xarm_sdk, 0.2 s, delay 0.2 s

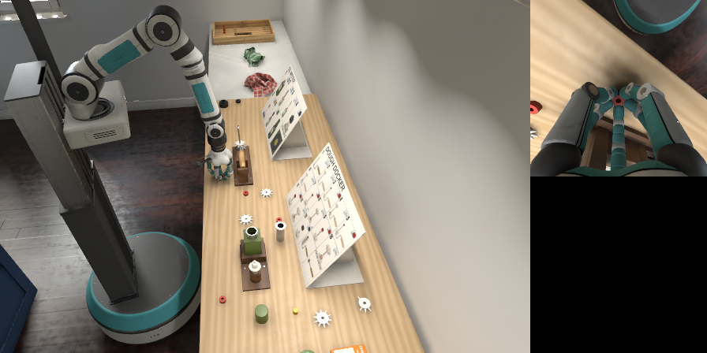R 474 -106 15, 0 0 -100, 56 83 0, 16, tips 0 -16 146, 15 -5 145, 10 13 146, -9 13 146, -15 -6 145. Base. Camera 271 -1272 1059, 24 70 -67, 94 -34 -2
arm.set_servo_cartesian([474.2, -105.6, 14.7, 179.8, -0.1, 145.8])
arm.set_gripper_position(88)
arm.move_thumb(0.0, -16.2, 146.3)
arm.move_index(15.0, -4.7, 145.5)
arm.move_middle(9.9, 13.1, 146.2)
arm.move_ring(-9.3, 12.9, 145.8)
arm.move_little(-15.5, -5.6, 145.4)
base.move(0.0, 0.0, 0.0)

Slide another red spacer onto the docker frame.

arm.set_servo_cartesian([478.0, -102.0, 71.5, 179.8, -0.1, 145.8])
arm.set_gripper_position(7)
arm.move_thumb(0.0, -8.0, 141.4)
arm.move_index(4.0, -1.2, 139.0)
arm.move_middle(2.3, 2.9, 139.5)
arm.move_ring(-2.8, 3.7, 139.3)
arm.move_little(-4.5, -0.6, 139.4)
